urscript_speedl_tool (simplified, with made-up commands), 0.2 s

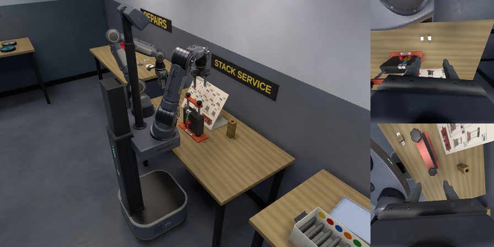R 93 754 1488, 0 100 0, 97 0 24, 56. L -172 837 1653, 0 100 0, -44 0 90, 56. Base. Camera 1897, 0 58 81, 100 0 0

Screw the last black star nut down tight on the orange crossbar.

right: speedl(in_tool([0.001, -0.003, -0.019, 0.00, 0.00, 0.00]), a=5)
right: rq_move(125)
left: speedl(in_tool([0.000, 0.000, 0.000, 0.00, 0.00, 0.00]), a=5)
left: rq_move(125)
set_base([0.000, 0.000, 0.00])
